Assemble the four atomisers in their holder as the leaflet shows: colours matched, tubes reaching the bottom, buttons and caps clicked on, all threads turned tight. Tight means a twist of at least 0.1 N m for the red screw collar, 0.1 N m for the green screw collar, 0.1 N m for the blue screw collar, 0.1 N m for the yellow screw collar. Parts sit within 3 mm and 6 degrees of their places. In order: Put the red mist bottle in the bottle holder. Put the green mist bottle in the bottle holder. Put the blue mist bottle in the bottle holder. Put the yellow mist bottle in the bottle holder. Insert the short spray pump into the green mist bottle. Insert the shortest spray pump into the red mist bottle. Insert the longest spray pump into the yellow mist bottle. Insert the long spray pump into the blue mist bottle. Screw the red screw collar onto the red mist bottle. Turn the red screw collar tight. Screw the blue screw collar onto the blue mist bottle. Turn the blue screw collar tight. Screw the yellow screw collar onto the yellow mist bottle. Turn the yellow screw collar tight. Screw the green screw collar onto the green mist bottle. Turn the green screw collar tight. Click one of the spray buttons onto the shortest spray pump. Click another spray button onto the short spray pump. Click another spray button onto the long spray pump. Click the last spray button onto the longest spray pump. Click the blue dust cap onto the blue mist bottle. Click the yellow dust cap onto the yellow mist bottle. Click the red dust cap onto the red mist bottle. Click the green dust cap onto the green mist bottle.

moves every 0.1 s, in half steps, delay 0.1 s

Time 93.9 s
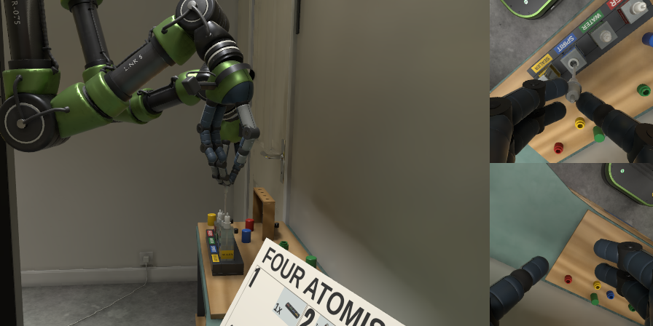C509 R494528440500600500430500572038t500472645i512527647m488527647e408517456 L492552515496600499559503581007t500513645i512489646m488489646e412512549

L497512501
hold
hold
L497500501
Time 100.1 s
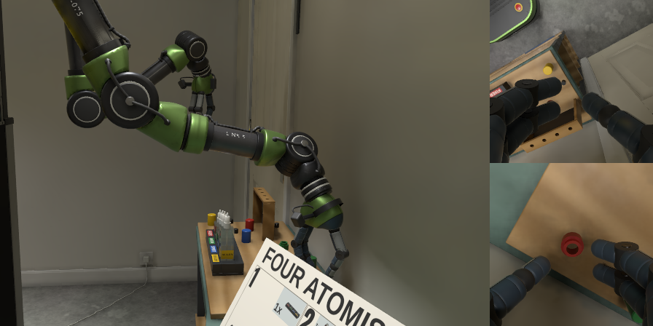C509 R540589474500600501425500566035t500474646i512525647m488526647e447507466 L468527608500600500544500590017t500518645i512483647m488484646e391517566

R501526498498500499500
R501538498
R500542500
R500538500
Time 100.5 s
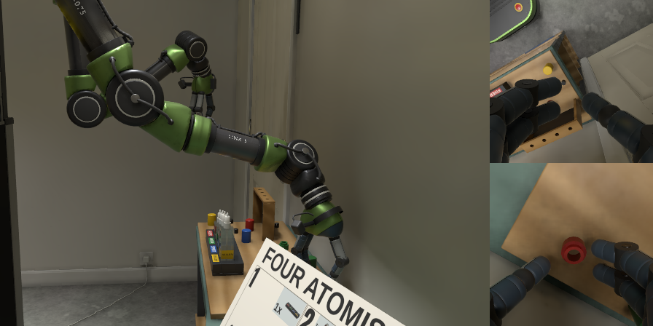C509 R541594474500600500425500566035t500474646i512525647m488526647e449506467 L468527608500600500544500590017t500518645i512483647m488484646e391517566

R498530499
R498518499
hold
hold
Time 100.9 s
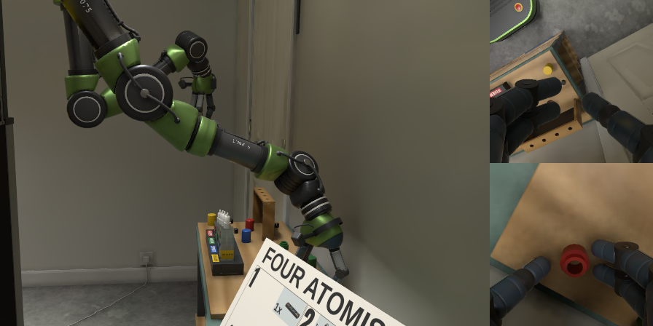C509 R541599474500600500425500566035t500474646i512525647m488526647e453503468 L468527608500600500544500590017t500518645i512483647m488484646e391517566

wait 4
R496496499
hold
hold
hold
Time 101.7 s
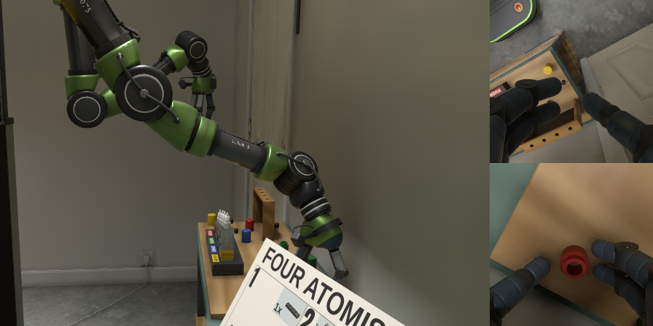C509 R541599474500600500425500566035t500474646i512525647m488526647e452503468 L468527608500600500544500590017t500518645i512483647m488484646e391517566

hold
Rt500509500i500494500m500491500
Rt500511500m500489500
Rt500506500i500494500m500494500
Rt500504500i500494500m500495500
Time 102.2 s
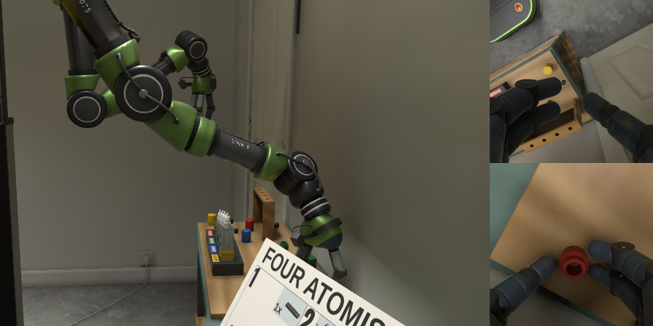C509 R540599474500600500425500566023t500480646i512521647m488519647e452503468 L468527608500600500544500590017t500518645i512483647m488484646e391517566

Rt500503499i500498499m500497499
Rt500506498i500497499m500494498
R497488501500496500500t500505498i500498499m500496498
R495466503500490500500
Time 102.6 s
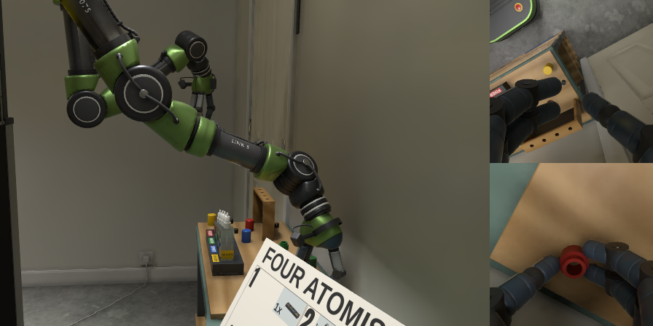C509 R540599474500600500425500566019t500482646i512518647m488518647e452503468 L468527608500600500544500590017t500518645i512483647m488484646e391517566

R483448520500480500500i500498499
R464440545500470500500
R443444572500462500500
R428450592500456500500i500497499m500495499
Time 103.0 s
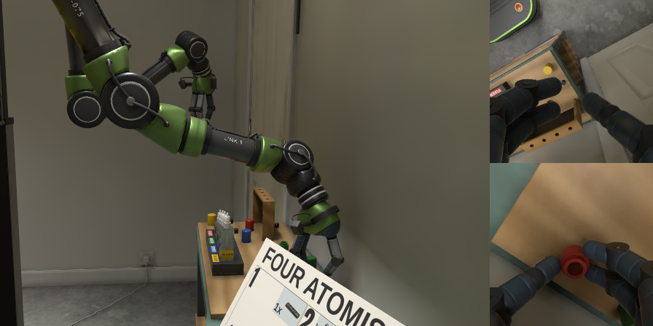C509 R538592477500600500419500559018t500483645i512518647m488518647e445508467 L468527608500600500544500590017t500518645i512483647m488484646e391517566

R420456602500454500500t500505498m500494498
R417460605502452501500
R417462605502452501500i500496499
R417462605501450503500
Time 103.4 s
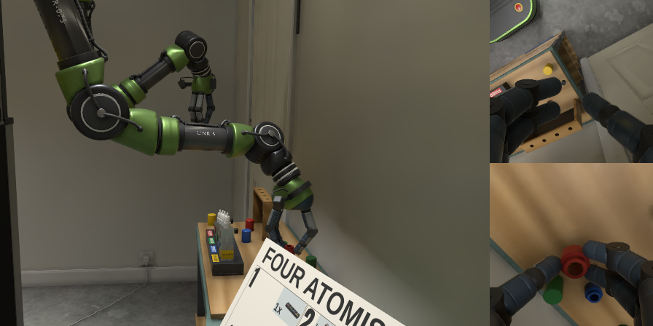C509 R527585491501600499408501538017t500483645i512518647m488518647e430513467 L468527608500600500544500590017t500518645i512483647m488484646e391517566

R417462605501450503500
R417462605501452503500
R417462605502452501500
R418462608502452501500
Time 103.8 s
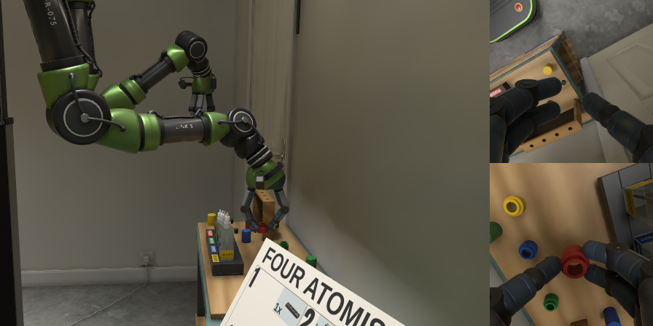C509 R511578512500600499400500506017t500483645i512518647m488517647e421515466 L468527608500600500544500590017t500518645i512483647m488484646e391517566

R417462605500452500500
R419462606500452500500
R420466602501452503500
R426478596501456503500
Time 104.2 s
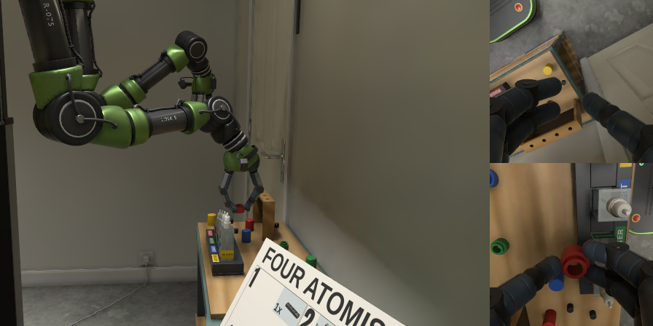C509 R497571530501600499403501478017t500483645i512518647m488517647e417516467 L468527608500600500544500590017t500518645i512483647m488484646e391517566

R442498576501462503500
R462524546502472501500
R481534521502482501500
Rt500503499i500498499m500496498
